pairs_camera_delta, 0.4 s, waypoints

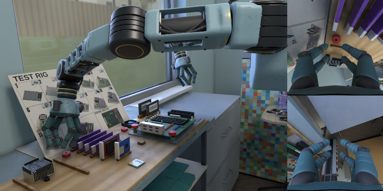R 232 -69 1212, 25 96 -11, 84 -16 52, 23, tips 19 -20 131, 19 19 131, -19 19 131, -19 -19 131. L -250 142 704, -8 99 -14, 94 2 -33, 33, tips 19 25 131, 19 -25 131, -19 -24 131, -19 25 131. Base. Camera 342, -5 -97 -22

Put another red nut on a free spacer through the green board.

R: position x=+0 y=+1 z=+1 rotation rx=+0.1 ry=+0.0 rz=-0.1 grip=+1 thumb thumb_x=+0 thumb_y=+0 thumb_z=+0 index index_x=+0 index_y=+0 index_z=+0 middle middle_x=+0 middle_y=+0 middle_z=+0 ring ring_x=+0 ring_y=+1 ring_z=+0 | L: position x=+1 y=+33 z=+2 rotation rx=+0.3 ry=+6.4 rz=+1.6 grip=+1 thumb thumb_x=+0 thumb_y=+1 thumb_z=+0 index index_x=+0 index_y=+0 index_z=+0 middle middle_x=+0 middle_y=+0 middle_z=+0 ring ring_x=+0 ring_y=+0 ring_z=+0 | base forward=+0 left=+0 turn_left=+0.0
